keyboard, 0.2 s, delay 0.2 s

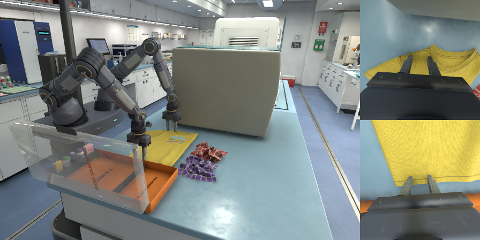R -192 563 995, 0 100 1, 92 0 -38, 40. L -45 562 1357, 0 100 0, 93 0 -38, 40. Base. Camera 579, 1 34 94, 100 -2 0

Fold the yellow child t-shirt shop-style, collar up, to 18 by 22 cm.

R> a1 f2 L> f2
